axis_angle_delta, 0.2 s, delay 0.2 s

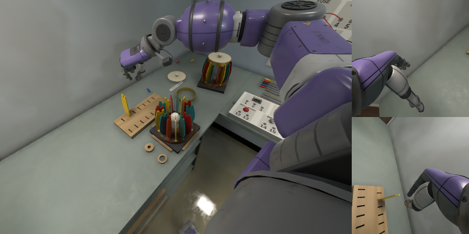R 572 -227 257, 36 -3 -93, 49 86 16, 2, tips 15 34 124, 16 60 126, 6 44 74, -10 40 66. L 448 271 412, 0 0 -100, -100 0 0, 96, tips 15 12 123, 21 -106 124, 4 -106 125, -13 -107 122. Base. Head -41 49. Camera 113 -51 558, 49 -42 -76, -65 -76 0

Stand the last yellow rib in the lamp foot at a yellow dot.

right position: 5.5 3.6 -1.9; rotation: 0.05 -0.01 1.00 27.1; gripper: 0.3; thumb: 0.0 0.0 0.0; index: 0.0 0.0 0.0; middle: 0.0 0.0 0.0; ring: 0.0 0.0 0.0
left position: 0.0 0.0 0.0; rotation: -0.78 0.54 -0.30 0.1
base: 0.0 0.0 0.0
